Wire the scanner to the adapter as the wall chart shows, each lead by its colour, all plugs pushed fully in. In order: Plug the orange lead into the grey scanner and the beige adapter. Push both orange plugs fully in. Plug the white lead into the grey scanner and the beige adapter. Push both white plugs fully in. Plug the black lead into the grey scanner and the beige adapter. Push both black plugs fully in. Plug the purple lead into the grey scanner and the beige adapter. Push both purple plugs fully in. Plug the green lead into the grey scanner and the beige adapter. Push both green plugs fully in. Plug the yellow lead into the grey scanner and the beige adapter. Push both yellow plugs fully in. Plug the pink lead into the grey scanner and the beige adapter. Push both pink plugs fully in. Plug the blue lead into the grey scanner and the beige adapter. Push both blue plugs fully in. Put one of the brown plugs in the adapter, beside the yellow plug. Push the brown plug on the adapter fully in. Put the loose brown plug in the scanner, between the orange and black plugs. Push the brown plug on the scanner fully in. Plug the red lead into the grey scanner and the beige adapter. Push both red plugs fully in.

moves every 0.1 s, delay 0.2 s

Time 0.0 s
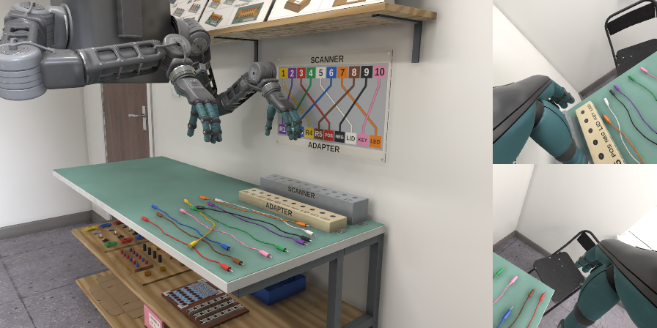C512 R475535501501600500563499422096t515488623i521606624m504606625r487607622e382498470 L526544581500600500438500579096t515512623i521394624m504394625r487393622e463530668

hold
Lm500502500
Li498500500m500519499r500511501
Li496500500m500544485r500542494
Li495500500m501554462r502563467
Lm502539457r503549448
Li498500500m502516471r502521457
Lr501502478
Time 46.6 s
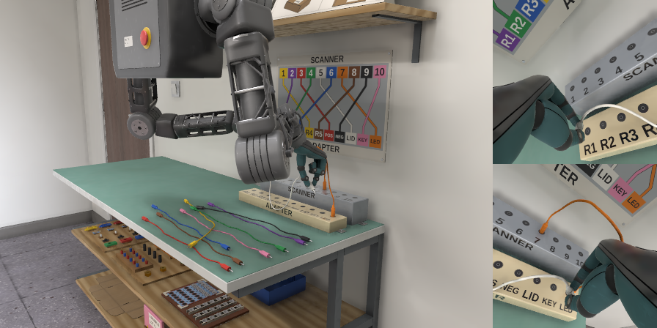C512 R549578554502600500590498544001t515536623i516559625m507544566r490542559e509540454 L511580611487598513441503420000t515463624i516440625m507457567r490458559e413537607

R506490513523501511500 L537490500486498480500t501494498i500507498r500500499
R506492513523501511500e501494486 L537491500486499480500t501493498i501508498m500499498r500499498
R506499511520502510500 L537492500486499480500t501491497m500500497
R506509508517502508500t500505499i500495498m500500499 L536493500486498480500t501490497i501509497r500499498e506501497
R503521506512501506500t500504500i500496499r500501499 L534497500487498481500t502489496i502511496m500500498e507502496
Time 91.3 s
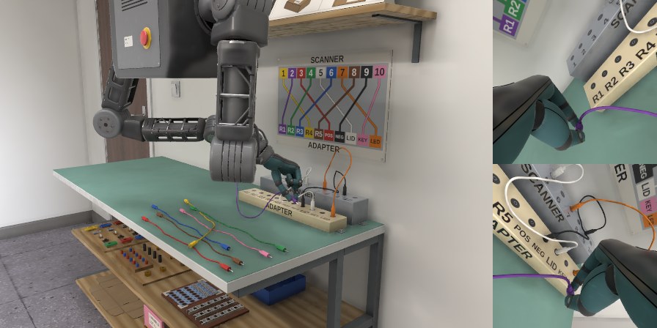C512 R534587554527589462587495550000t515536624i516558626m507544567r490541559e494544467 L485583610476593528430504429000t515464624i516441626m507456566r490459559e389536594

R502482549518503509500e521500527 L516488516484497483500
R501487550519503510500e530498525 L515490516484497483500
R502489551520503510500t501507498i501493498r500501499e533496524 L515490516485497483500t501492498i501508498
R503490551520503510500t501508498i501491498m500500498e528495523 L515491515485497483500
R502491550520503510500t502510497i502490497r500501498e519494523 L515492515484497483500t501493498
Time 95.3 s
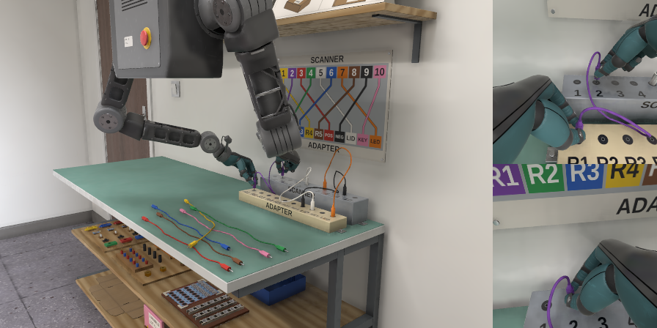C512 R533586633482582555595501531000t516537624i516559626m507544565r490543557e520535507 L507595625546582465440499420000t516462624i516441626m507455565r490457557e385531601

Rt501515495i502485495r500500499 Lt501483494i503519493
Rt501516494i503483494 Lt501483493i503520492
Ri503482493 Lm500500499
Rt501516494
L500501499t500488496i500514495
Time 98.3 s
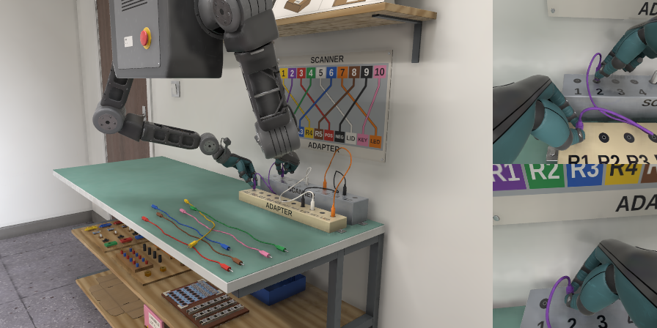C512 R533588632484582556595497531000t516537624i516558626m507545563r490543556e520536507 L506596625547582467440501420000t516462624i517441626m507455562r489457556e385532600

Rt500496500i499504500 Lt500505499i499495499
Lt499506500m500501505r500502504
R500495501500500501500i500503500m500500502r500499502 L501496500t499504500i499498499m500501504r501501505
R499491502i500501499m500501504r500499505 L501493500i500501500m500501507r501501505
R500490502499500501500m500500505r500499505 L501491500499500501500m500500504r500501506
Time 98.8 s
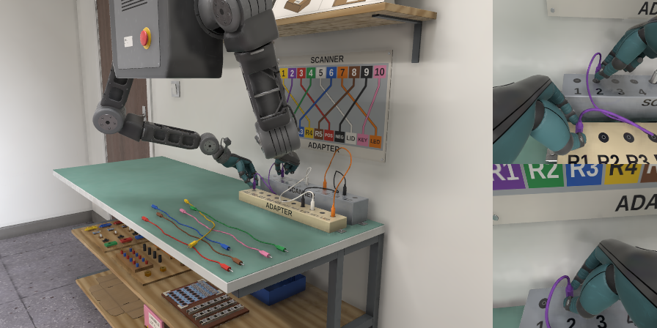C512 R533587632484582555595498531007t516532624i515563626m507545564r490542556e520536507 L507595625546582467440501420008t515469624i515436626m507456566r490459559e385532600

R499490502499499502500m500497505r500499506 L501492500
R500493502t499499500m499497505r500499505 Lm499500502
Rm499499505r500499504 L500498500m499500502r500500501
Lm500500502
Lm500500502
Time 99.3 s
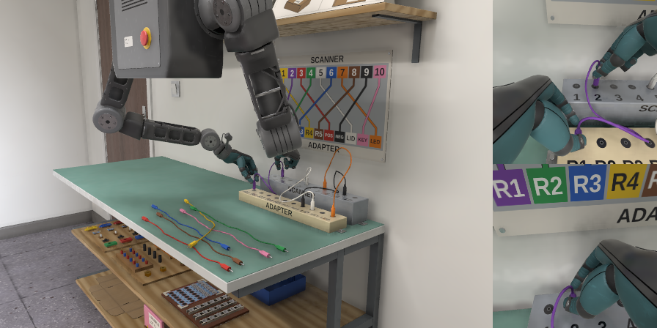C512 R533583633482582555595500532006t515532624i515563625m506542571r490540564e521535507 L507592625546582466440500420008t515469624i515437626m506457571r490460565e384531601

Rt500504500i500496500m500501501 Lt500496500i500507499m500500503
R500501499
Rt500504500i500496500 Lt500496500i501506500
Rt500504500i501496500 Lt500496500i500504500
Rt500504500i501496500 Lt500496500i501504500
Rt500504500i501495500 Lt500496500i501505500
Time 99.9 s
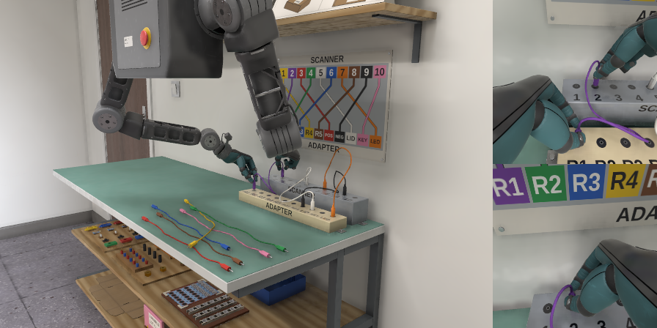C512 R533583633482582554595500532001t515535624i516560625m506544574r490540566e521536507 L507592625546582466440500420001t515466624i516443625m506457574r490460566e384531601

Rt500504500i500495500 Lt500497499i500504499
R500501500t500503499i500496499 Lt501489497i502512496m500500497r500500498
Rt501512496i502488496m500500498r500500498 L499501499t502481493i504519492r500500497
R500503499t502519493i504481492m500500497r500500497 L499503499t502478493i504519492m500500497
R499505499t502519493m500500497r500500497 L498505498m500500497r500500497
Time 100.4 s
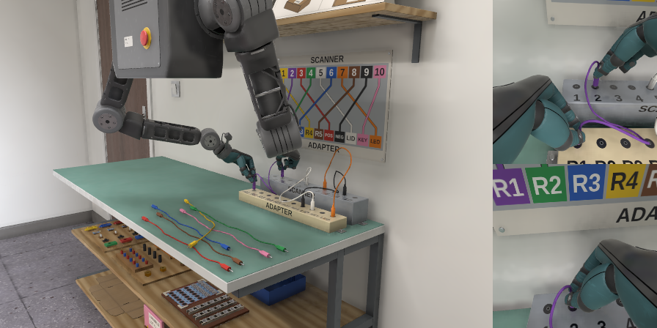C512 R533583633482582555595500532000t515538625i516556626m506544574r490540566e521536507 L507592625546582466440500420000t515464625i517448626m506457574r490460565e384531601

R499506498m500500497r500500497 L498507498t502477492i504518492m500500497r500500497
R500506498i491486494m500500497r500500497 L497509498m500500497
Rt501512496i491491496m500500497r500500497 Lm500500497r500499497
Rt502507498i494492497m500500497r500501497
Rt503509497i500489496m500500497 Lm500500497r500499497
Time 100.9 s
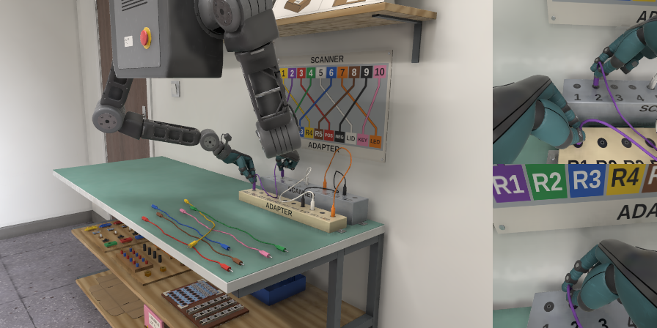C512 R533584633481581555595500532000t513543623i520553626m506544569r490540560e520536507 L507593625547582466440501420000t516463625i516448626m506457568r490460560e384531601

Rt502511496i500489495r500501499
Rt502512496i501488495r500501500
Rt502514495i502487495 Lm500499498r500499499
hold
R501507494t502516494i503487494m500501499r500501499 L497507496
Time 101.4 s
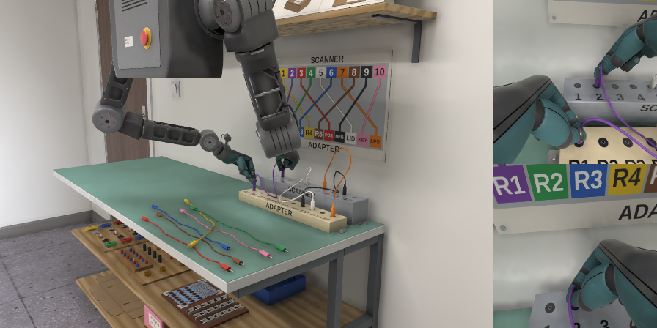C512 R533584633481581555595500532000t515541624i517551624m506544565r490542558e520536507 L506593625546582466440501420000t517463625i517449626m506457565r490459557e384531601

R501510492 L495509494
R500512491i501487494m500501498r500501498 L494512493t499481493i503518492r500499500
R501513491e501500497 L494514493t498487496i502512496
R501515490498501500500e502500498 L494515493t498490497i502510497m500500502r500501502
L496514491t499493498m500500504r500501503
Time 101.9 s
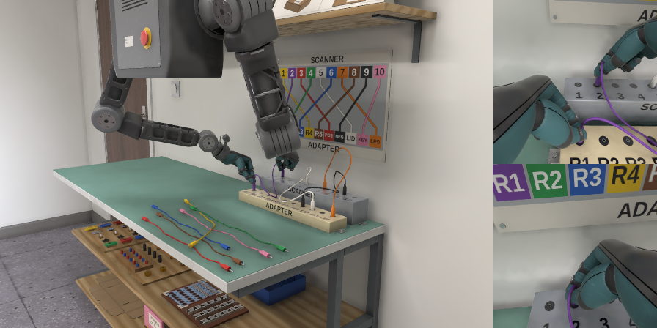C512 R532584634481581556595499533000t517543624i517549624m506545563r490543556e520536506 L505594626547582467440502420000t517459624i518451625m506456563r490457556e383531600

hold
Lt499490497i501510496
Rt501517493 Lt499489496
R502516488 Lt500490497
Lt500493498i500510497r500501501
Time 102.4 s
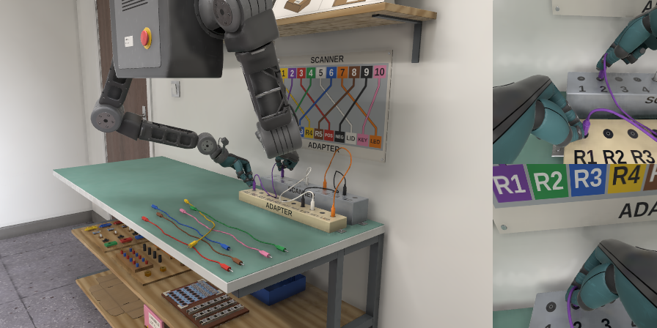C512 R532585634481580557595499532000t517544623i518546623m506545563r490543556e521536506 L504596626546582466440501420000t516459624i518449626m506456567r490458559e383531600

Lm500501501
Lr500501501
R502509492t502515494i500496498m500500501r500499501 L502498496t501495498i501506498m500500502r500500502
R501502498t502504497i499506501m500499505r500498505e504497507 L505493501t501501499i500498500m500500504r500501504
R501500500t501494500i498515503m500500507r500497507e506496507 L505492502t500508499i499490500m500500506r500501505
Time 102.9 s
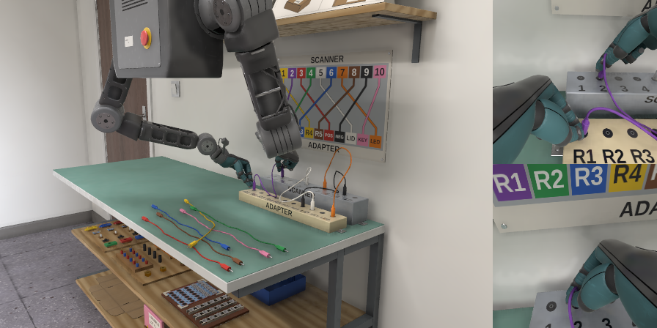C512 R532585634481581556595500532000t514539624i518545622m506545563r490543556e520535507 L504596625546582466440500420000t515460625i517449625m506456568r490459560e383531600

R502500499t502492500i498516503m500499505r500499506 L504495501t500508500i498485501r500501504
Ri497516503m500500502r500499505 Li498486499
Ri498510501m500500502 Li499494499
R500498500i500502500m500500502r500500502 L502497499i500500499
R502495498i500498500m500500502e507498498 L505493497i500501501
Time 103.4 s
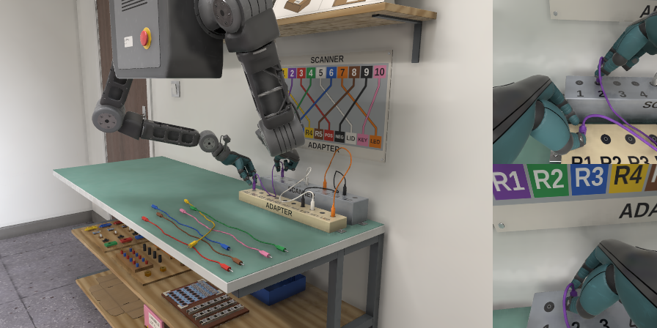C512 R533585633482582554595500532007t515532624i515564625m506544570r490540565e522535508 L505594626546582466440500420007t515468624i515436625m506456574r490460566e384531602

Rm500500502e508498498 L505494496i500501501
hold
R499500500m500500501
Rm500499501
Rt499501500i500497500 Lt500497500i500504500
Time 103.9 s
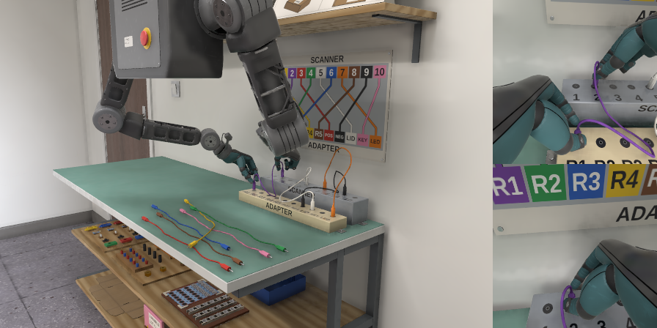C512 R533583633482582554595500532008t516531624i515563626m506544573r490540566e524534508 L507592625546582466440500420007t515469625i515437626m506456574r490460566e384531601

Rt500504500i501494500 Lt500494500i501506500
Rt500504500i501494500 L499502500i501507500
Rt500504500i501494500 Lt500495500i501507500
Rt500503500i501494500 Lt500495500i501507500
Rt500503500i501494499 Lt500498500i500503499
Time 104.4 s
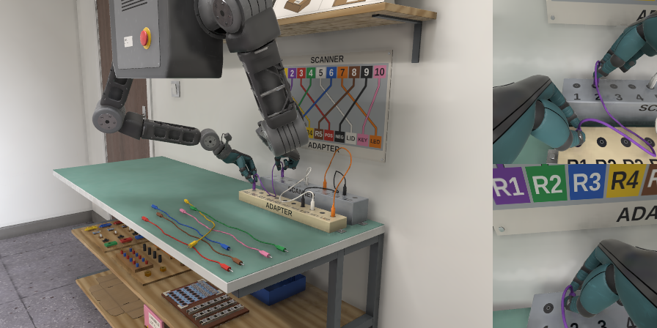C512 R533583633482582554595500532001t515534624i516558626m506543574r490540566e524534508 L506592625546582466440500420000t515464625i516443626m506456574r490460566e384531601

Rt500504500i500498499 Lt500493497i501509497m500500499r500500499
Rt500503499i501494498 Lt501483494i503517494m500500497r500500497
Rt501510497i502487496m500500497r500500498 Lt502478492i504520492
R500502500t501516494i503481493r500500497 L500502499m500500497r500500497
R499504499i503481492m500500497r500500497 L499504499m500500497r500500497
